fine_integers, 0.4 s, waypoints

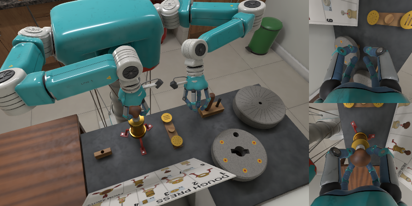R 398 -21 214, 0 1 -100, 65 -76 0, 39, tips 0 -26 122, 26 0 122, 0 26 121, -26 0 122. L 444 207 168, 54 -10 -84, -61 -72 -31, 24, tips 0 19 123, 19 0 124, 0 -19 123, -18 0 123. Base. Camera 772 -101 769, -55 23 -81, 38 92 0
39819,-2069,21410,-29445,-10772,-55,3861,0,-2564,12157,2586,0,12157,0,2637,12143,-2615,0,12170,44432,20733,16756,-26801,11067,-8415,2400,0,1879,12334,1879,0,12354,0,-1860,12311,-1847,0,12311,0,0,0

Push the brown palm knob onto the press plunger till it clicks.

39902,-2073,21721,-29395,-10899,-41,4285,0,-2858,12170,2878,0,12190,0,2925,12173,-2891,0,12214,44431,20733,16738,-26802,11065,-8414,2395,0,1881,12330,1888,0,12351,0,-1871,12308,-1841,0,12288,-1,1,-4
